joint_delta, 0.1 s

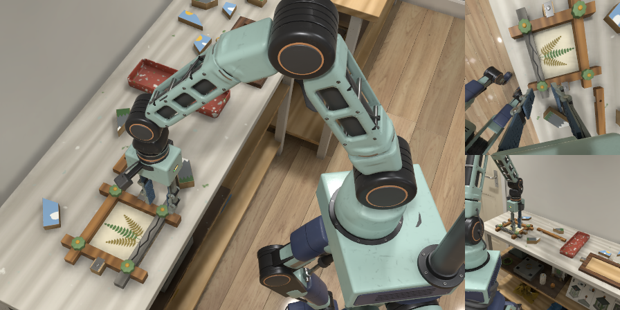R joints 10 25 -8 115 5 40 -78, 443 -124 876, -1 0 -100, 84 -55 -1, 44. Torso joints 318. Base. Camera 401 525 1930, -10 -58 -81, -99 14 2

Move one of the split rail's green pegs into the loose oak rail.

R501503501500501497500500 B500500500
